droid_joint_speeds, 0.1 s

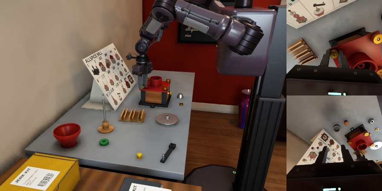R joints 144 66 -123 110 -81 25 80, 479 -297 302, 24 20 -95, -79 60 -7, 40. L joints 113 3 -125 86 -58 25 -35, 498 -3 106, 0 0 -100, -48 -88 0, 25. Torso joints 704. Base. Camera 252 1127 553, 19 -90 -40, -98 -21 -1

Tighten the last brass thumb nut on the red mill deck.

[0.01, 0.00, 0.00, -0.01, -0.01, 0.01, -0.01, 0.63, 0.34, -0.21, -0.46, 0.13, 0.60, 0.27, -1.58, 1.00, -0.004, 0.000, 0.000, 0.00]
